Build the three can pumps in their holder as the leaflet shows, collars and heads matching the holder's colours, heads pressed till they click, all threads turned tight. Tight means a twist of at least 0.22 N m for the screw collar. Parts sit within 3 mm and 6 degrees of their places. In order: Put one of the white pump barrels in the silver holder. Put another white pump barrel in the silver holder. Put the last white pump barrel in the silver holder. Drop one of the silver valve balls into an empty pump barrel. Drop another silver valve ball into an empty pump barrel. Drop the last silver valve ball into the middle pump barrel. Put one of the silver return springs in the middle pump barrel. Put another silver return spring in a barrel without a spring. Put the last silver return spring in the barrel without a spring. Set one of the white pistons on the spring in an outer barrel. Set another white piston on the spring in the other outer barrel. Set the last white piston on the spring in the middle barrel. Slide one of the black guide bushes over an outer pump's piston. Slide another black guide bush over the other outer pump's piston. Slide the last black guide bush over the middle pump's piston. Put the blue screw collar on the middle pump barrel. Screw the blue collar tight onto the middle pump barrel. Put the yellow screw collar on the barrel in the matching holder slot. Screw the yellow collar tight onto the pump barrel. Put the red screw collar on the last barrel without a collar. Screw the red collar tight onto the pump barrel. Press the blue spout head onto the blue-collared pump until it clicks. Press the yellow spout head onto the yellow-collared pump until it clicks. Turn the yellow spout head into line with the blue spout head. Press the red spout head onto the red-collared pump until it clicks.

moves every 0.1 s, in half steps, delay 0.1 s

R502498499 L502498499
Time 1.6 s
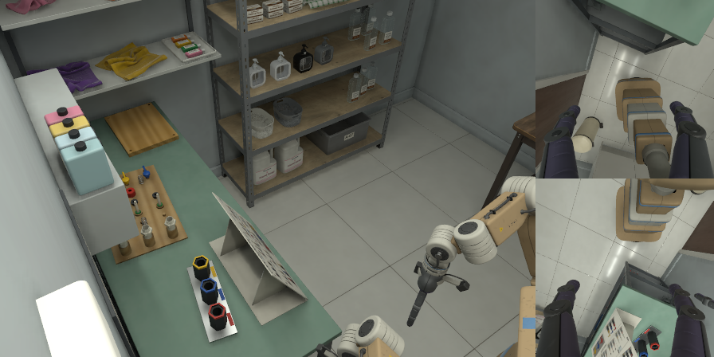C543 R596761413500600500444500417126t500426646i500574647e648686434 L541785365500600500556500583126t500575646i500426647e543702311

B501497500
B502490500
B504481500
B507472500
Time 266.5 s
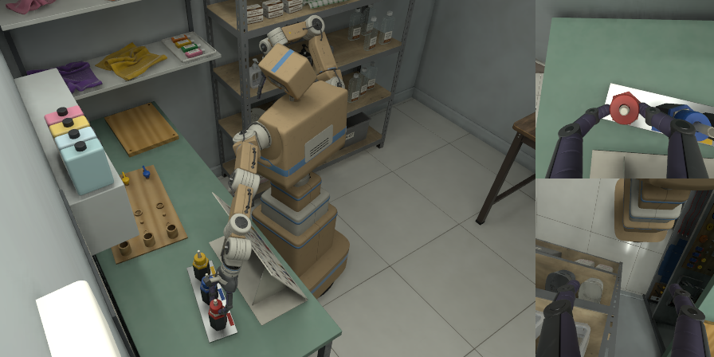C543 R498792725500600500431500427126t500426646i500574647e548722746 L453820447467591477442500581036t500526646i500474646e476763528

Lt500506500i500494500
L502498501t500506500
Lt500505500
Lt500502500
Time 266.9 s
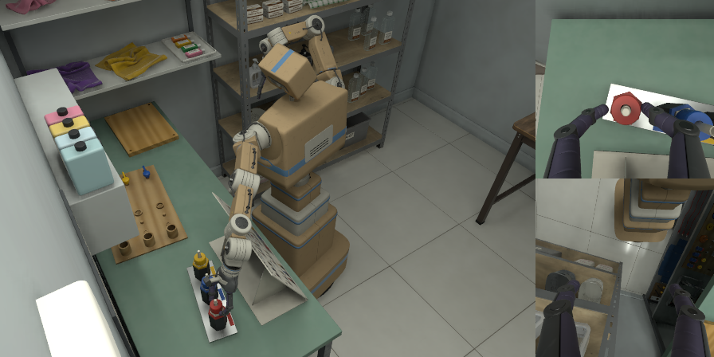C543 R498792725500600500431500427126t500426646i500574647e548722746 L453820447467591476442500582046t500531646i500469646e476763528

hold
hold
L500498503502474501500
L499496504502450501500i500500501
L499494507500438500500
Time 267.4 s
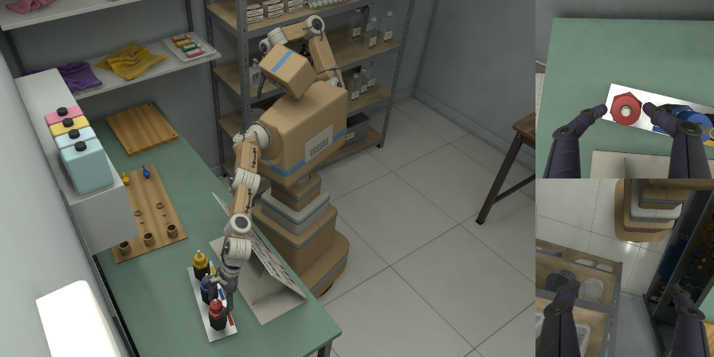C543 R498792725500600500431500427126t500426646i500574647e548722746 L453820447467591476441500580051t500534646i500467646e476760529

L499496507500436500500
L499496504500436500500
L496496502501436498500e469494503
L496498502501436498500
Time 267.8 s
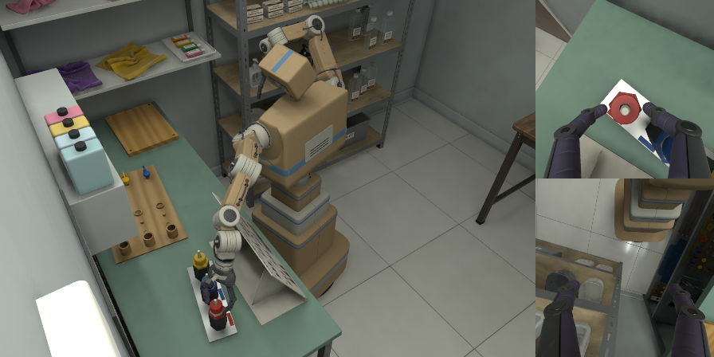C543 R498792725500600500431500427126t500426646i500574647e548722746 L453820447482591463409499541051t500534646i500467647e476750532

L497498503501436498500
L499498502498436499500
L499498502500434500500t500495500i500505500
L500498500501434498500
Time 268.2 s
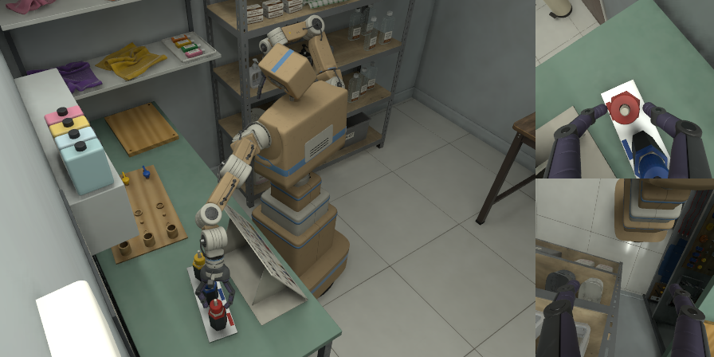C543 R498792725500600500431500427126t500426646i500574647e548722746 L453820447498592460400499503051t500534646i500467647e467752532

L496498499501442498500t500495500i500506500
L494494501498462499500t500501500i500506500
Lt500501500i500506500
Lt500497499i500505498
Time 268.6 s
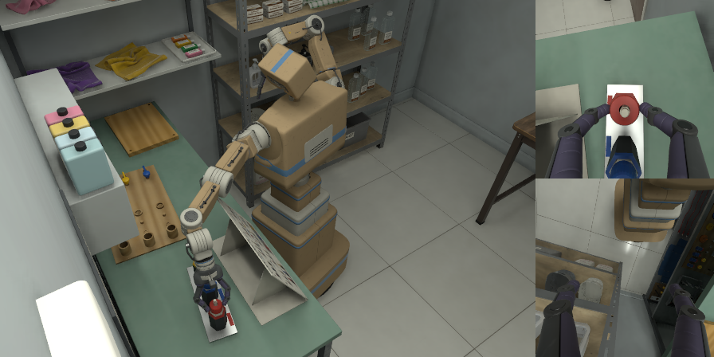C543 R498792725500600500431500427126t500426646i500574647e548722746 L452820447516592464409500458041t500530646i500472647e453763532

Lt500488498i500516495
L503500500500504500500t500481495i500525490
L504500501500526500500e521474499
L507500503500550500500t500482495i500527490
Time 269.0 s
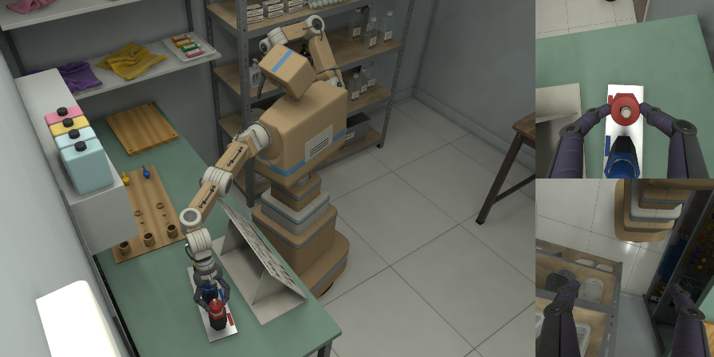C543 R498792725500600500431500427126t500426646i500574647e549722746 L452820447517592463409500458036t500527646i500475646e453763532

L506498505500564500500t500482494i500528489
L506496502500564500500t500480493i500531487
L506498502500566500500t500477492i500533486
L506498502500566500500t500476491i500535484
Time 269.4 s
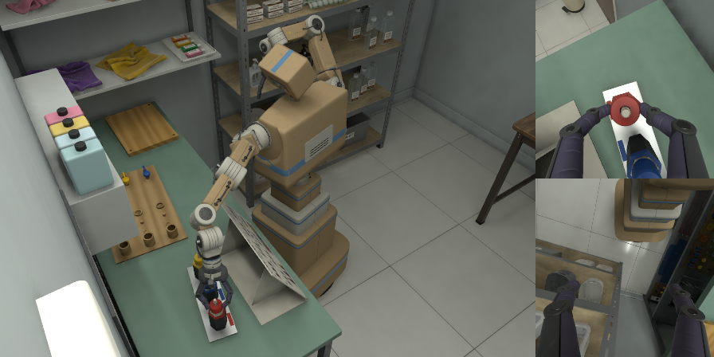C543 R498792725500600500431500427126t500426646i500574647e548722746 L453820447501591459400500496035t500527646i500475646e466753531

L506498502500566500500
L507498501500564500500
L507498501502564501500
L507498501502566501500
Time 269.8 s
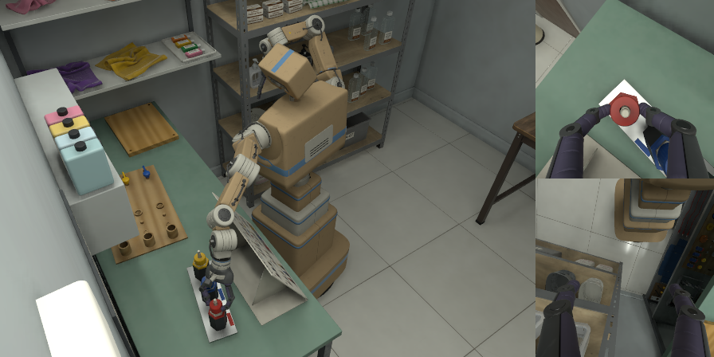C543 R498792725500600500431500427126t500426646i500574647e548722746 L453820447483591463409500542035t500526645i500475646e476751532

L507498498500564500500
L507498498500558500500t500482494i500527489
L506498499500538500500t500494499i500510498
Lt500501500i500499500
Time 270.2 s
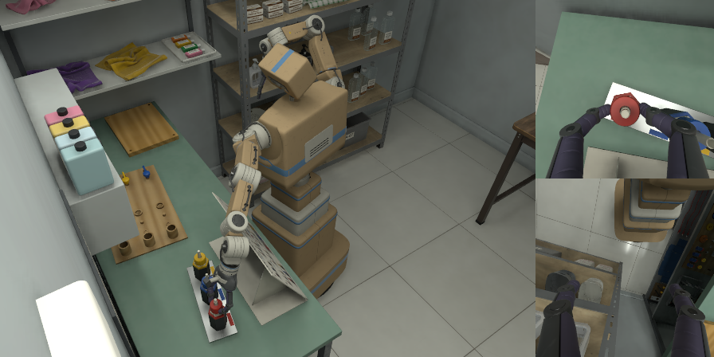C543 R498792725500600500431500427126t500426646i500574647e548722746 L453820447468591475437500577035t500527645i500475646e476760529

Lt500503500i500497500
L503498503498500499500t500504500i500495500
Lt500506500i500493500
Lt500504500
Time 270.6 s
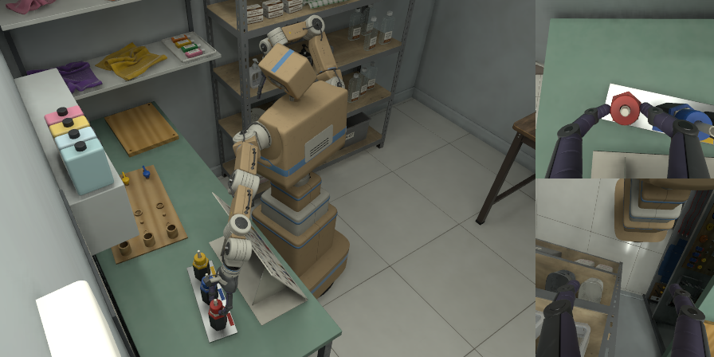C543 R498792725500600500431500427126t500426646i500574647e548722746 L453820447467591477442500582041t500530646i500472647e475763528

Lt500502500i500497500
hold
hold
L502498501502474501500
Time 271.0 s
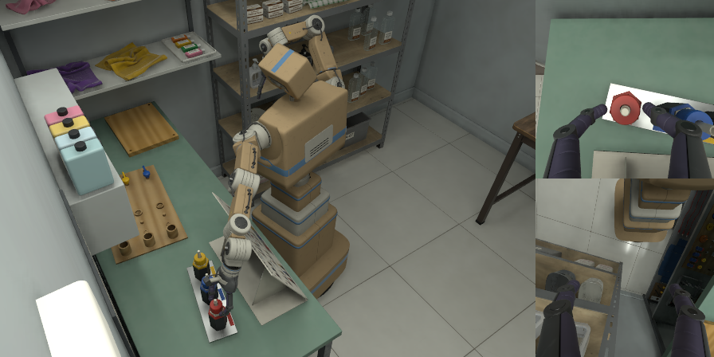C543 R498792725500600500431500427126t500426646i500574647e548722746 L453820447467591476443500582051t500534646i500467647e476763528

L497496503500448503500
L498494506500436500500
L498494506500436500500
L499498504500436500500
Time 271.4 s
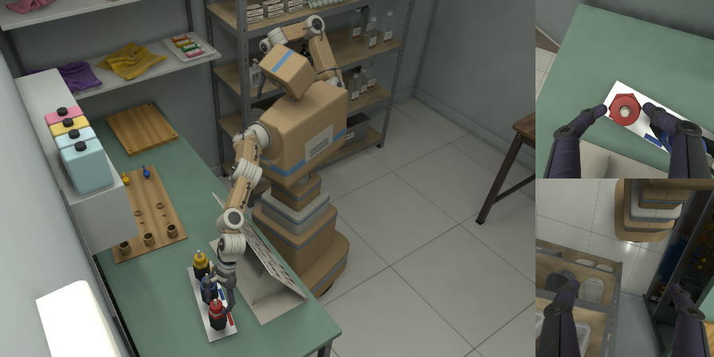C543 R498792725500600500431500427126t500426646i500574647e548722746 L453820447476591467418499557051t500534646i500467647e477754531

L497498503500436500500
L497496503501436498500
L499496502501436498500
L497498500501436498500
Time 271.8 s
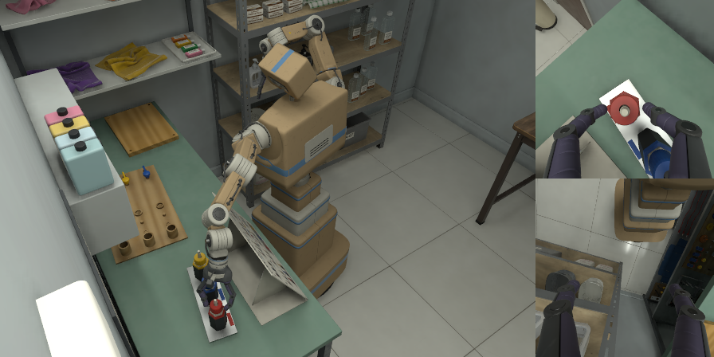C543 R498792725500600500431500427126t500426646i500574647e548722746 L453820447491591460402499520051t500534646i500467647e472750532

L497498500500434500500t500495500i500505500
L499498502500436500500
L499496502500440500500t500495500i500505500
L497496500498462499500t500495500i500505500
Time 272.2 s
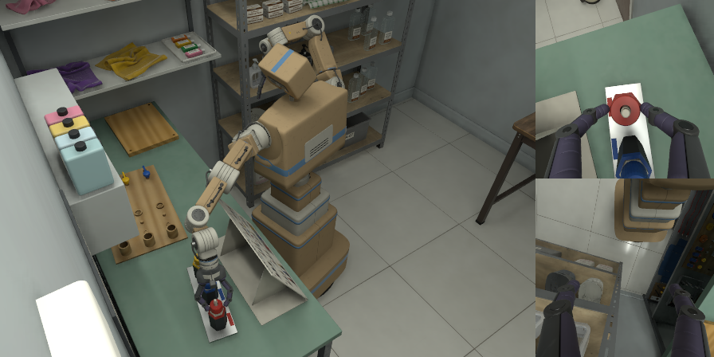C543 R498792725500600500431500427126t500426646i500574647e548722746 L453820447512592462405499468043t500530646i500470647e458758531

L500496500t500496500i500505500
Lt500496500i500501500
L503498503500500500500t500497499i500507498
L503498503500504500500t500488496i500521493
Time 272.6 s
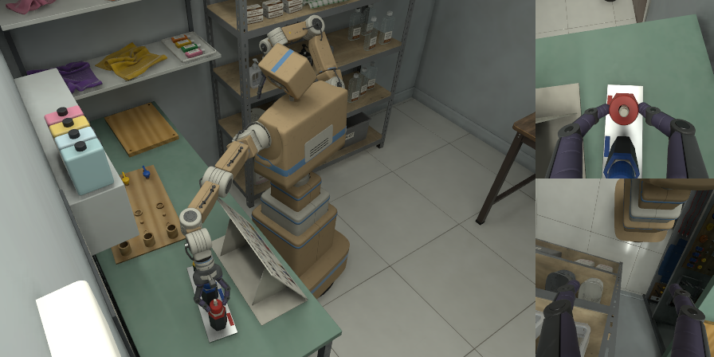C543 R498792725500600500431500427126t500426646i500574647e549722746 L452820447517591463409499458038t500526646i500472647e453763532

L506498502500526500500t500479492i500533487e523474498
L510498503501550498500t500477491i500535485
L509496505501562498500t500477491
L507496503500564500500t500476491
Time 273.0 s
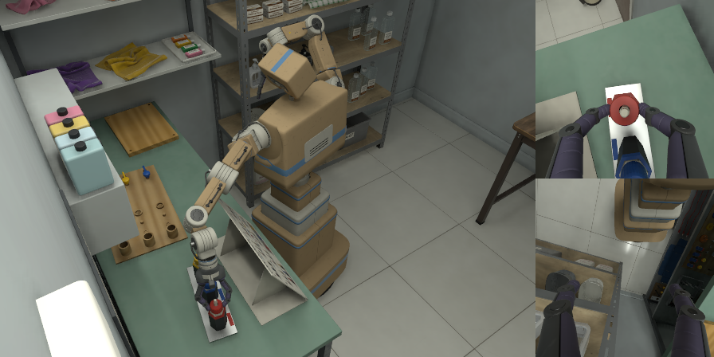C543 R498792725500600500431500427126t500426646i500574647e548722746 L452820447508591461402500480034t500525645i500475646e457758531

L509496502500564500500
L509496502502566501500
L507498501502566501500
L508498499502566501500
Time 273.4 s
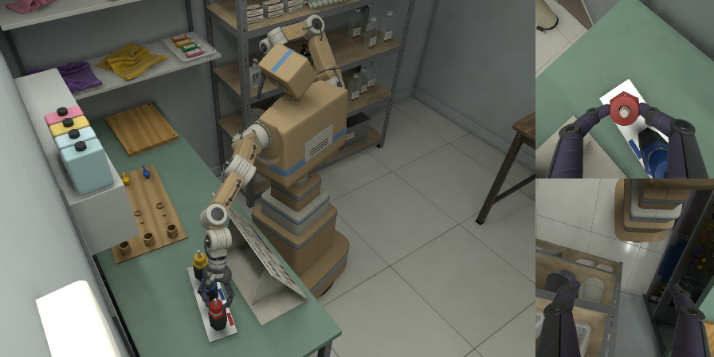C543 R498792725500600500431500427126t500426646i500574647e548722746 L453820447490592461403500526034t500525645i500475646e472751531

L508498499500564500500
L508498499499566502500
L507498498499564502500
L507498498502560501500t500482494i500526491
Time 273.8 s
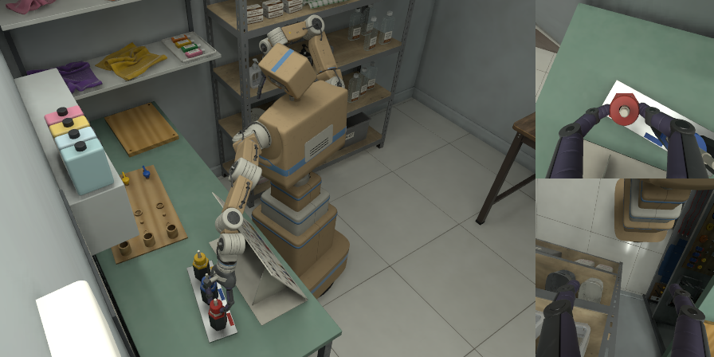C543 R498792725500600500431500427126t500426646i500574647e548722746 L453820447473591470425500567034t500525645i500475646e477753530

L506498499500538500500t500494499i500509498
Lt500501500i500499500
L504498501500504500500t500503500i500497500
Lt500504500i500495500
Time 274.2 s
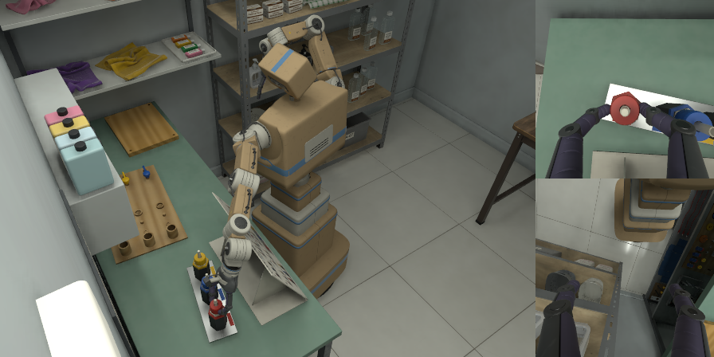C543 R498792725500600500431500427126t500426646i500574647e548722746 L453820447467591477442500582038t500528646i500473646e475763528

Lt500506500i500494500
Lt500505500
Lt500503500
hold
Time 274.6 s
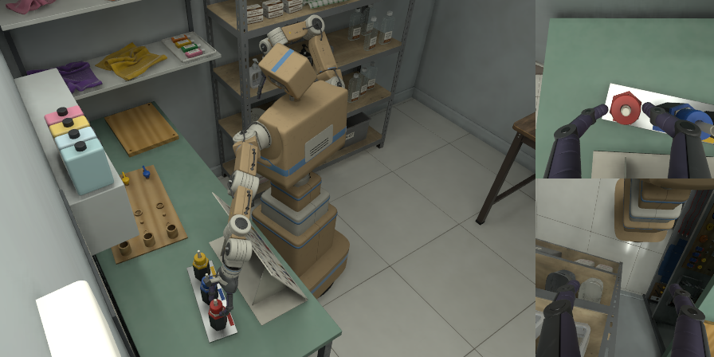C543 R498792725500600500431500427126t500426646i500574647e548722746 L453820447467591477443499582050t500534646i500467646e475765528

hold
L500496503500474500500
L499496504497448500500
L498494509498436499500
L499494507498436499500
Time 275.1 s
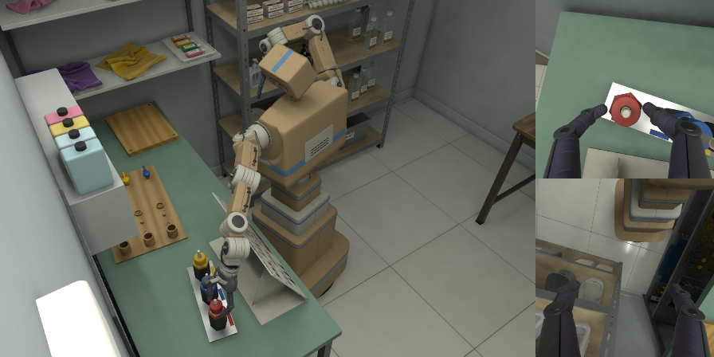C543 R498792725500600500431500427126t500426646i500574647e548722746 L453821447471591471429499570050t500534646i500467646e477757529

L499496504500436500500
L497498503500434500500
L499498502501434498500
L499498502501436498500
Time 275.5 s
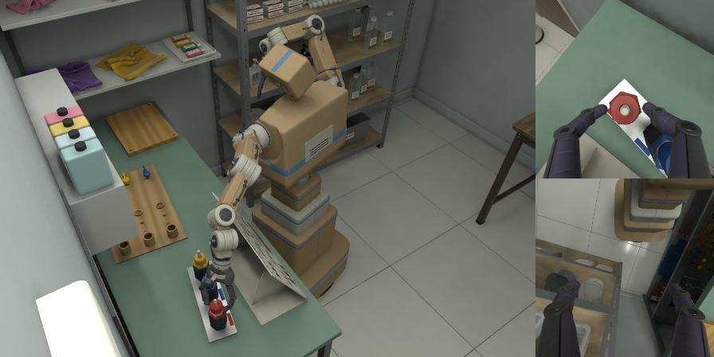C543 R498792725500600500431500427126t500426646i500574647e548722746 L453820447487591461405500531050t500534646i500467646e475751531

L497496500500436500500
L497496500500436500500t500495500i500505500
L499498502500436500500e415552503
L497498500500440500500t500495500i500505500
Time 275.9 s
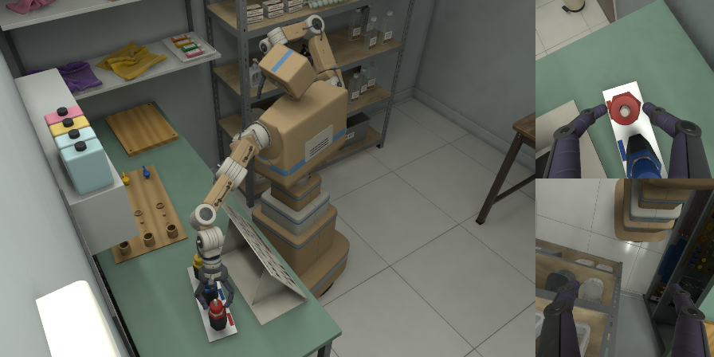C543 R498792725500600500431500427126t500426646i500574647e548722746 L453820447506591460401500485048t500533646i500468646e462755531

L499496502498464499500t500495500i500505500
L499496502498486499500t500499500i500505500
Lt500496499i500507499
Lt500487496i500520494
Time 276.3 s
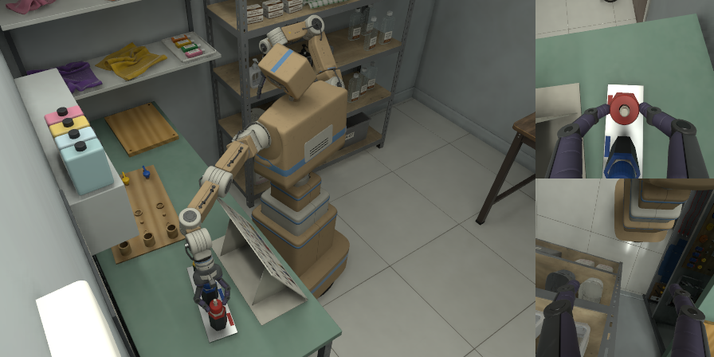C543 R498792725500600500431500427126t500426646i500574647e549722746 L452820447517591463409500458039t500528646i500472647e452763532

L504498501500504500500t500478492i500531487
L506498502500526500500t500476491i500533485e527468499
L509498502503550500500t500475491i500534485
L507496503503564500500t500478493i500531488
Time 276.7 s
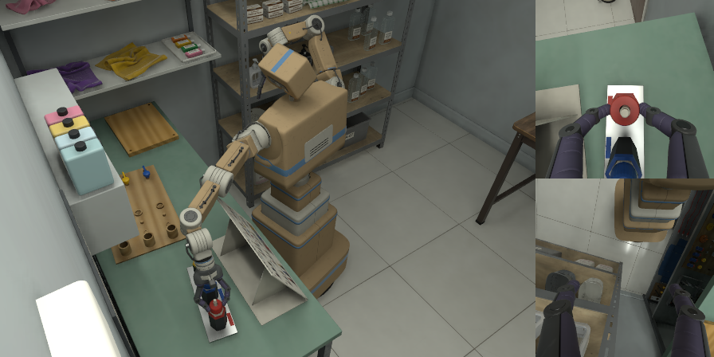C543 R498792725500600500431500427126t500426646i500574647e548722746 L452821447515591462407500464035t500526645i500475646e454761532

L507496503500564500500t500476491i500534485
L506496502499564502500
L507496501500564503500
L507496501502566501500
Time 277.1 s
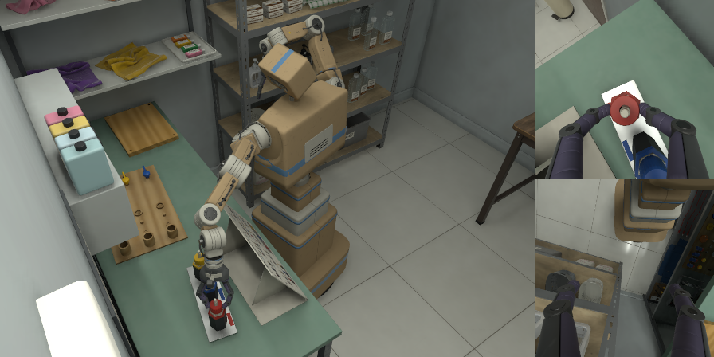C543 R498792725500600500431500427126t500426646i500574647e548722746 L453820447497591459400501508035t500526645i500475646e469751532

L507498501500564500500
L507498501500566500500
L508498499502564501500
L507498498502564501500
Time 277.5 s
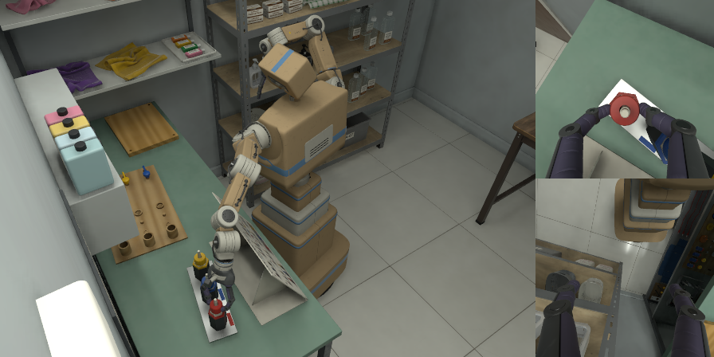C543 R498792725500600500431500427126t500426646i500574647e548722746 L453820447479592465415500552035t500526645i500475646e477751531

L505498497499560502500t500481494i500526490
L506498499499538502500t500494499i500509498
L504496501500516500500t500501500i500499500
Lt500503500i500497500
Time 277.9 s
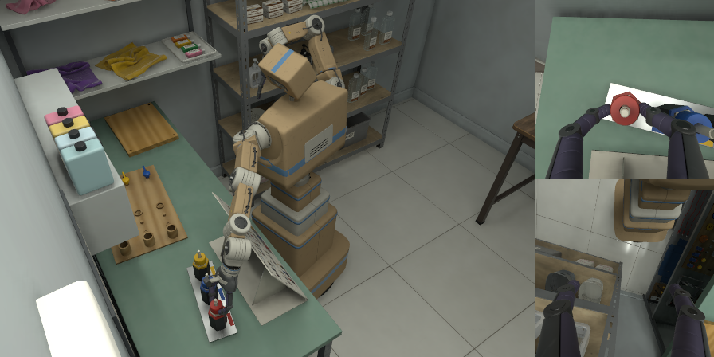C543 R498792725500600500431500427126t500426646i500574647e548722746 L453820447467591477442500581036t500527646i500474646e476762528

Lt500504500i500495500
Lt500505500i500494500
hold
Lt500502500
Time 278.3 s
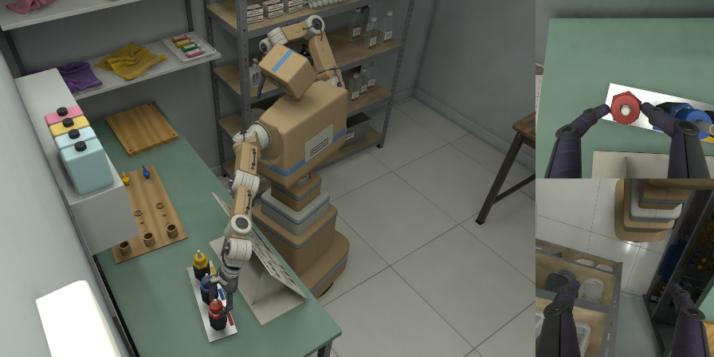C543 R498792725500600500431500427126t500426646i500574647e548722746 L453820447467592477443500582046t500532646i500470646e475764528

hold
hold
L500498503499474502500
L497498503499448502500
L497494507498436499500
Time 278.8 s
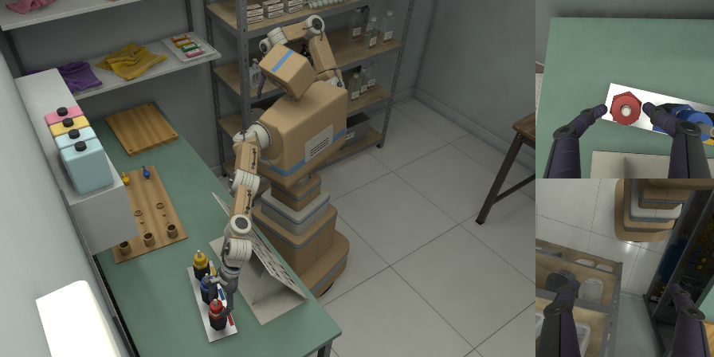C543 R498792725500600500431500427126t500426646i500574647e548722746 L453821447468591475437499578050t500534646i500467646e476761529

L498496506500434497500
L497498503501436498500
L497498503500436500500
L497498503500436500500
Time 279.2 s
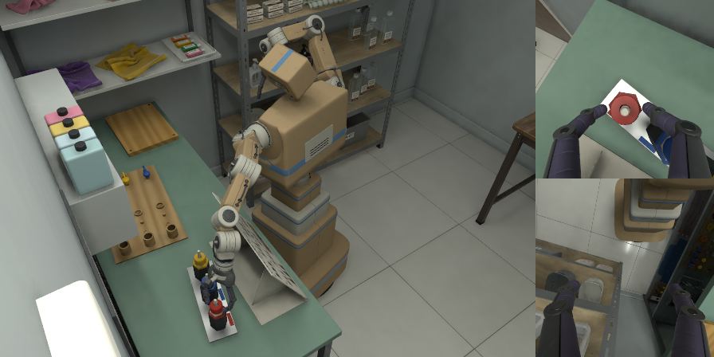C543 R498792725500600500431500427126t500426646i500574647e548722746 L453820447483591463409500542050t500534646i500467646e476751531

L499496502500436500500
L497498500500436500500
L497498500500436500500t500495500i500504500
L500500500501434498500
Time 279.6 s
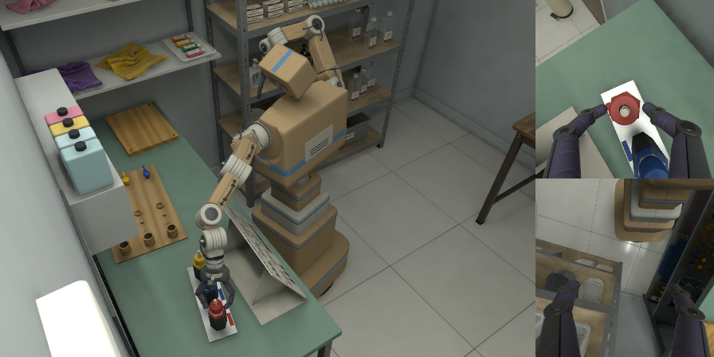C543 R498792725500600500431500427126t500426646i500574647e548722746 L453821447501591459400499497050t500534646i500467646e467752532

L497498500498440499500t500495500i500505500
L494494501498464499500t500495500i500504500
Lt500495500i500504500
Lt500495500i500499500
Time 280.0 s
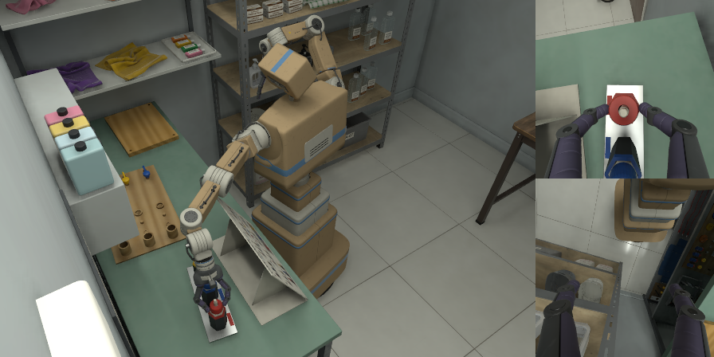C543 R498792725500600500431500427126t500426646i500574647e548722746 L452821447517591463409500459040t500528646i500471646e453763532

Lt500496499i500507499
Lt500488496i500521494
Lt500479492i500534487
L504498501t500477491i500535485
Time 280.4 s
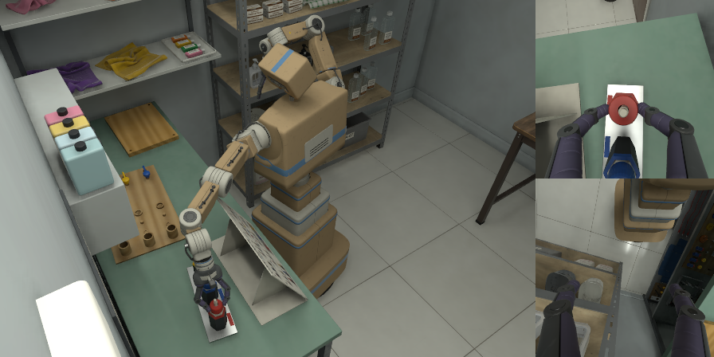C543 R498792725500600500431500427126t500426646i500574647e549722746 L452821447517591463409500458036t500525646i500473647e452763532

Lt500476490i500535484
Li500535485
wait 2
L507498503500524500500e524470499
L510498503500550500500e558440498
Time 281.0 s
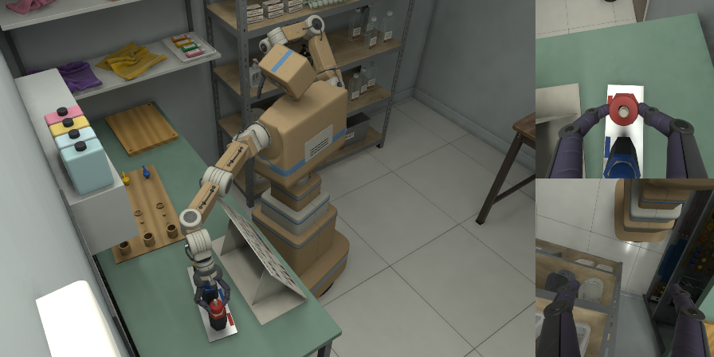C543 R498792725500600500431500427126t500426646i500574647e548722746 L452821447517591463409500459034t500524645i500474646e453763532

L509498505500564500500e581438499
L509496505500566500500
L509496502500566500500
L509498502500566500500
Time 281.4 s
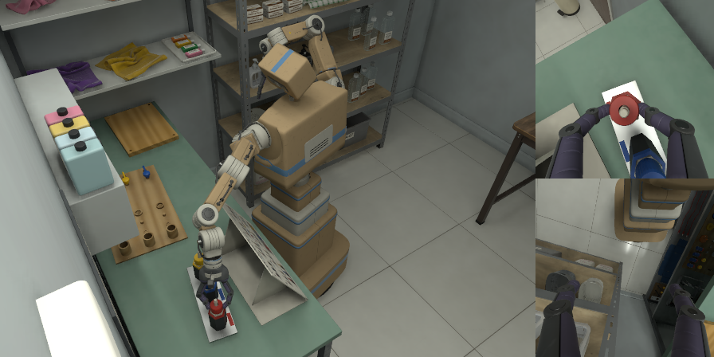C543 R498792725500600500431500427126t500426646i500574647e549722746 L453821447500591459400500502034t500525646i500474646e466752532

L509498502500568500500
L508496499500566500500
L508498499502566501500
L508498499500566500500
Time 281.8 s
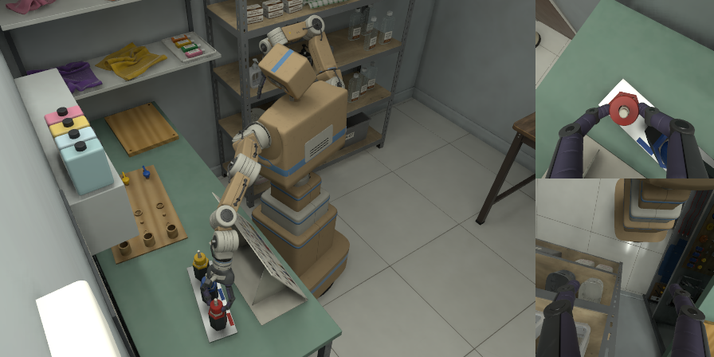C543 R498792725500600500431500427126t500426646i500574647e548722746 L453821447481591464412500547034t500525646i500474646e476750532

L507498498500566500500
L508498496500562500500t500481493i500527490
L507496498500540500500t500494499i500510498
L504496501t500501500i500499500
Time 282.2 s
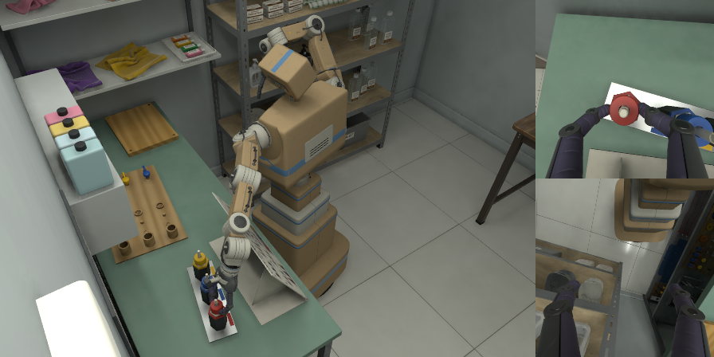C543 R498792725500600500431500427126t500426646i500574647e548722746 L453821447467591476440500580034t500525646i500474646e477759529

Lt500503500i500497500
Lt500504500i500495500
Lt500506500i500493500
Lt500506500i500495500
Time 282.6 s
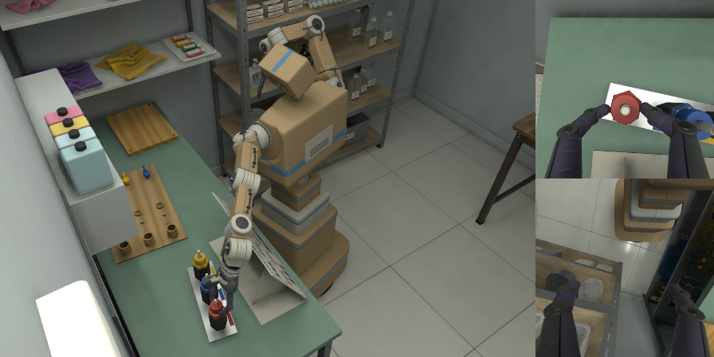C543 R498792725500600500431500427126t500426646i500574647e548722746 L454821447467591477442500582043t500530646i500470647e476762528

Lt500503500
hold
hold
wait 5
L499498502500474500500
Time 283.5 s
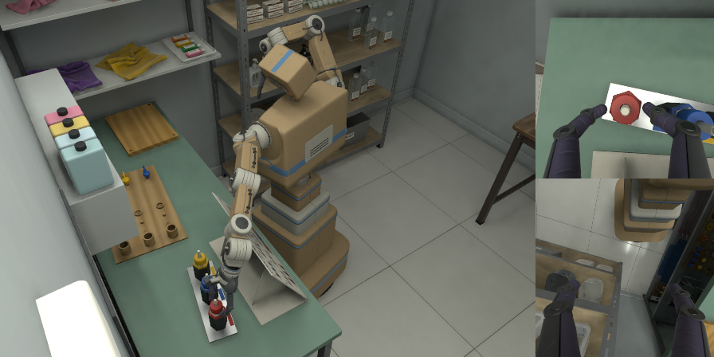C543 R498792725500600500431500427126t500426646i500574647e548722746 L453821447467591477442500582051t500534646i500467647e476762528

L496498505500450500500
L497494507500438500500
L498494506500436500500
L499496502500436500500
